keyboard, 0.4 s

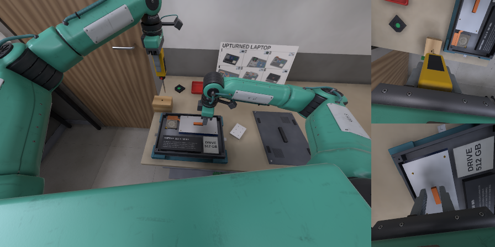R 97 494 360, 0 100 0, -18 0 -98, 28. L -112 301 511, 2 100 0, -6 0 -100, 42. Base. Camera 573, 0 83 56, 100 0 0

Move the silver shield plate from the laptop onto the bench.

R> a26 r2 w2 q6 L> x10
